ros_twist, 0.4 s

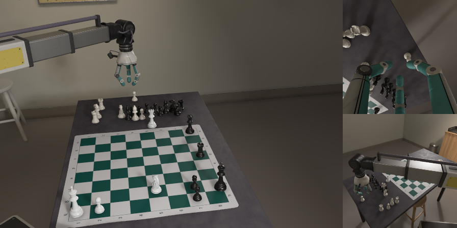R 787 -100 105, 0 0 -100, 94 -35 0, 37, tips 0 -27 147, 23 13 146, -22 13 147. Camera -313 -1170 690, 72 54 -45, 59 -81 -2

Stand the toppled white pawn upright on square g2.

twist: {linear: {x: 0.066, y: -0.002, z: 0.000}, angular: {x: 0.00, y: 0.00, z: 0.00}}
gripper: {position: 0.038}
thumb: {thumb_x: 0.000, thumb_y: 0.000, thumb_z: 0.000}
index: {index_x: 0.000, index_y: 0.000, index_z: 0.000}
middle: {middle_x: 0.000, middle_y: 0.000, middle_z: 0.000}
